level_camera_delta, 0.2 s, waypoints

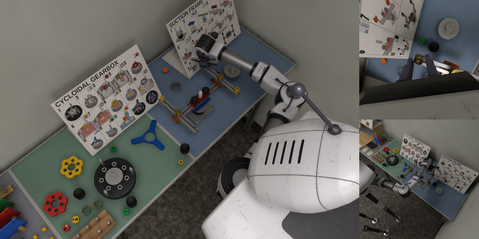R 128 1072 829, 9 93 35, 97 0 -25, 30. Base. Camera 1227, 1 89 45, 100 -1 0

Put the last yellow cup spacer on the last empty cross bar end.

R498488495
